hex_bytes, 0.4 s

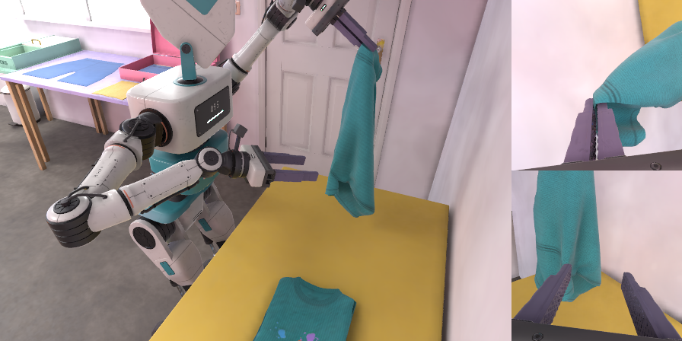R 123 506 797, 93 24 27, 28 -1 -96, 70. L 283 243 937, 71 61 -35, -51 79 34, 4. Base. Camera 811, -1 54 84, 100 1 0

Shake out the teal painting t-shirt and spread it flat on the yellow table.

80080080080080080073B7A18A07856D278E632F34800800800
